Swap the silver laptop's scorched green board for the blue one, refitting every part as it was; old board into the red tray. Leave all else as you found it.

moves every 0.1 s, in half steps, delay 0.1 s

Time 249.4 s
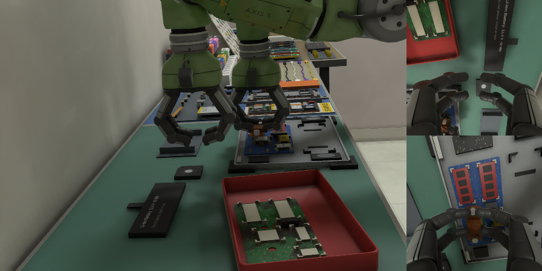C515 R523566497502600505596500474006t519488630i518509630m482516629r482483630e586517535 L493554450500600500401500511018t518517631i518483630m482483630r482517630e569507454

R503506501
hold
R501502502
R501502502
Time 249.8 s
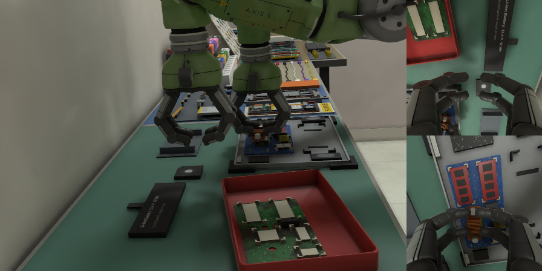C515 R523567497501600505596500474006t519488630i518509630m482516629r482483630e586517535 L493554450500600500401500511018t518517631i518483630m482483630r482517630e569507454

R503502501
R503502501
R503502503
R503502503
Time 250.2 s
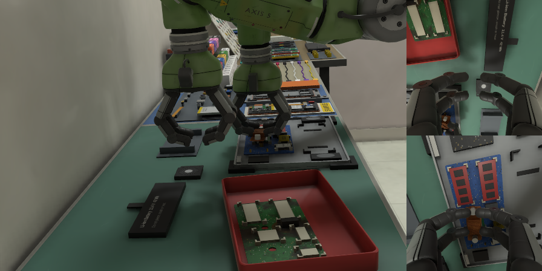C515 R523567497501600505596500474006t519488630i518509630m482516629r482483630e586517535 L493554450500600500401500511018t518517631i518483630m482483630r482517630e569507454

R503502503
hold
R501502502
R501504502
